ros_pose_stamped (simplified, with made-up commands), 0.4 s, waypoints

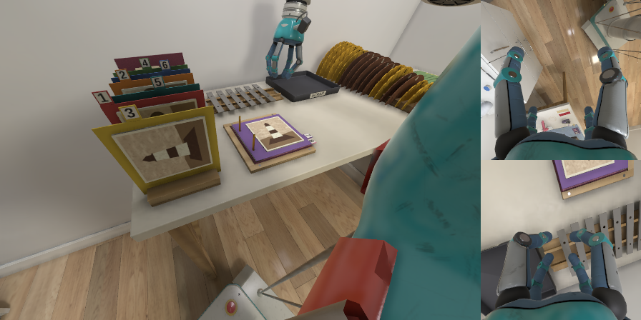R 427 -524 75, -7 25 -96, 99 11 -4, 40, tips 0 -27 123, 27 0 123, 0 27 123, -26 0 123. L 344 467 347, 0 1 -100, 0 -100 -1, 126, tips 0 73 123, 73 0 123, 0 -73 123, -73 0 123. Base. Head -45 46. Camera 133 -57 247, 49 -49 -72, -71 -71 0
right_pose: {position: {x: 0.4271, y: -0.5236, z: 0.0748}, orientation: {x: -0.663, y: -0.736, z: -0.072, w: 0.112}}
right_gripper: {position: 0.0402}
right_thumb: {thumb_x: 0.0000, thumb_y: -0.0266, thumb_z: 0.1230}
right_index: {index_x: 0.0269, index_y: 0.0000, index_z: 0.1228}
right_middle: {middle_x: 0.0000, middle_y: 0.0270, middle_z: 0.1233}
right_ring: {ring_x: -0.0264, ring_y: 0.0000, ring_z: 0.1231}
left_pose: {position: {x: 0.3436, y: 0.4669, z: 0.3466}, orientation: {x: -1.000, y: -0.001, z: 0.001, w: 0.004}}
left_gripper: {position: 0.1261}
left_thumb: {thumb_x: 0.0000, thumb_y: 0.0727, thumb_z: 0.1231}
left_index: {index_x: 0.0728, index_y: 0.0000, index_z: 0.1231}
left_middle: {middle_x: 0.0000, middle_y: -0.0728, middle_z: 0.1231}
left_ring: {ring_x: -0.0728, ring_y: 0.0000, ring_z: 0.1231}
base: {forward: 0.0000, left: 0.0000, turn_left: 0.000}
head: {pan: -0.786, tilt: 0.801}

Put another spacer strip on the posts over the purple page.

right_pose: {position: {x: 0.4663, y: -0.5273, z: 0.0355}, orientation: {x: -0.553, y: -0.833, z: 0.000, w: 0.001}}
right_thumb: {thumb_x: 0.0000, thumb_y: -0.0272, thumb_z: 0.1230}
right_index: {index_x: 0.0270, index_y: 0.0000, index_z: 0.1226}
right_middle: {middle_x: 0.0000, middle_y: 0.0268, middle_z: 0.1233}
right_ring: {ring_x: -0.0269, ring_y: 0.0000, ring_z: 0.1231}
left_pose: {position: {x: 0.3437, y: 0.4668, z: 0.3466}, orientation: {x: -1.000, y: -0.001, z: 0.001, w: 0.004}}
head: {pan: -0.784, tilt: 0.801}
